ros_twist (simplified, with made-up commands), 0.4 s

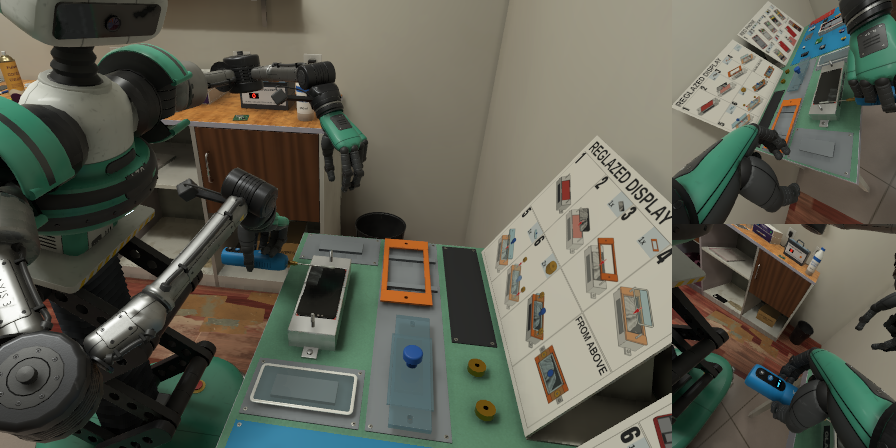R 347 -8 40, -14 0 -99, -3 100 0, 26, tips 15 27 124, 23 68 125, 6 68 125, -8 34 87, -21 39 94. L 481 184 122, 1 0 -100, -70 71 -1, 42, tips 15 -18 124, 24 -75 125, 6 -76 125, -10 -40 66, -21 -39 60. Base. Camera 595 -656 513, -12 85 -51, 99 15 1

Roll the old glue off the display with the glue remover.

right_twist: {linear: {x: 0.000, y: 0.004, z: -0.001}, angular: {x: 0.00, y: 0.00, z: 0.00}}
right_gripper: {position: 0.011}
right_thumb: {thumb_x: 0.000, thumb_y: 0.000, thumb_z: 0.000}
right_index: {index_x: 0.000, index_y: 0.000, index_z: 0.000}
right_middle: {middle_x: 0.000, middle_y: 0.000, middle_z: 0.000}
right_ring: {ring_x: 0.000, ring_y: 0.000, ring_z: 0.000}
right_little: {little_x: 0.000, little_y: 0.000, little_z: 0.000}
left_twist: {linear: {x: 0.000, y: 0.000, z: 0.000}, angular: {x: 0.00, y: 0.00, z: 0.00}}
left_gripper: {position: 0.043}
left_thumb: {thumb_x: 0.000, thumb_y: 0.000, thumb_z: 0.000}
left_index: {index_x: 0.000, index_y: 0.000, index_z: 0.000}
left_middle: {middle_x: 0.000, middle_y: 0.000, middle_z: 0.000}
left_ring: {ring_x: 0.000, ring_y: 0.000, ring_z: 0.000}
left_little: {little_x: 0.000, little_y: 0.000, little_z: 0.000}
cmd_vel: {linear: {x: 0.000, y: 0.000}, angular: {z: 0.000}}
